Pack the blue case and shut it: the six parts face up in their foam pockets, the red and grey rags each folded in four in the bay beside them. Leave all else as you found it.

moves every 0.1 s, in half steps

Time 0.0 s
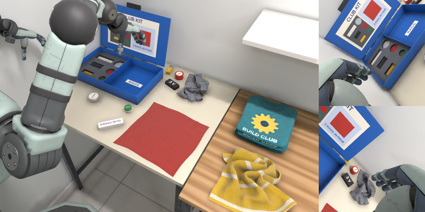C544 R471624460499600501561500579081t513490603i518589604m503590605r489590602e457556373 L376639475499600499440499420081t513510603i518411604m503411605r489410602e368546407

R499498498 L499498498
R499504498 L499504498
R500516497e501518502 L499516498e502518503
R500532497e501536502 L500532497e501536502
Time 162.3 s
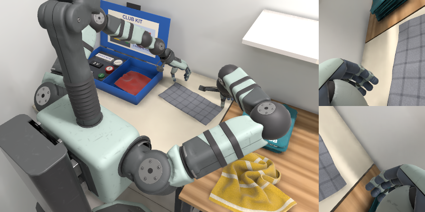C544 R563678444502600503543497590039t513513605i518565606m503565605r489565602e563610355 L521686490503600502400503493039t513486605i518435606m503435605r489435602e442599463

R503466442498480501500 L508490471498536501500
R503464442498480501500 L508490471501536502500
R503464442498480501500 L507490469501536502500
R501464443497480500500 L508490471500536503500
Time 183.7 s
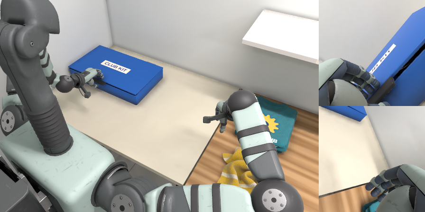C544 R548659398500600500500500600039t513513605i518565606m503565605r489565602e551613307 L428689490524588542456548424025t513479604i518442605m503441605r490442602e392597445

L497516500m500503501
Lm500503501
L497512500
hold
hold
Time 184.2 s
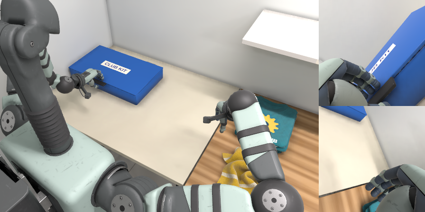C544 R548659398500600500500500600039t513513605i518565606m503565605r489565602e551613307 L428690490524587542456548424024t513479604i518443605m503442605r490442602e391598446

L496508498t500504500i500496500m500498500r500496500
L496504498t500507500i500492500m501494500r500492500
L497502500t500510500i500489500m501489500r500490500
L500498500t500509500i500491500m500487500r500491500
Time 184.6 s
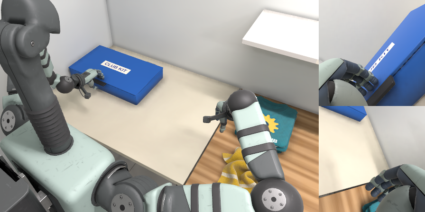C544 R548659399500600500500500600039t513513605i518565606m503565605r489565602e551613307 L428691490523588541455547424040t513487604i518434605m504434605r490434602e392597445

L499492498m500492500
L499488496m500498500
L499472496m500501500
L499450498
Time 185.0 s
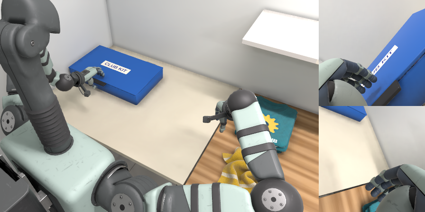C544 R548658399500600500500500600039t513513605i518565606m503565605r489565602e551613307 L428687490524588541456547424048t513491604i518430605m504429605r490430602e393594443

L499426498
L500408497
L500402497
L499404498e546440413
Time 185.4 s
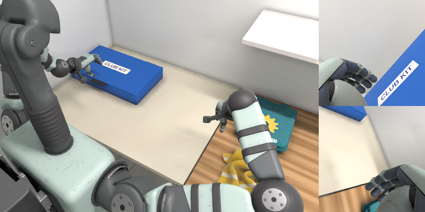C544 R548659398500600500500500600039t513513605i518565606m503565605r489565602e551613307 L428668490523588541456547424049t513491604i518430605m504430605r490430602e397579428

L499424498e557462433
L499446498500502500500e554480455
L500472500e532494480
hold
